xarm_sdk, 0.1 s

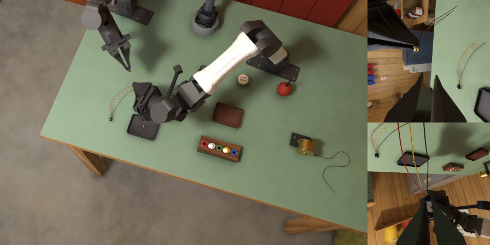R 354 -151 161, 46 69 -56, -80 59 7, 9. L 401 -95 148, -5 -92 -39, 11 38 -92, 20. Camera 821 171 1212, -32 -7 -94, -38 92 6
right.set_servo_cartesian([353.6, -150.6, 160.7, 173.0, 56.0, -132.0])
right.set_gripper_position(105)
left.set_servo_cartesian([400.8, -94.9, 147.8, -113.1, 4.6, 175.1])
left.set_gripper_position(225)

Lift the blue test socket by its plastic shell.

right.set_servo_cartesian([353.6, -150.6, 160.7, 173.0, 56.0, -132.1])
right.set_gripper_position(49)
left.set_servo_cartesian([398.0, -98.2, 151.0, -112.2, 4.8, 174.4])
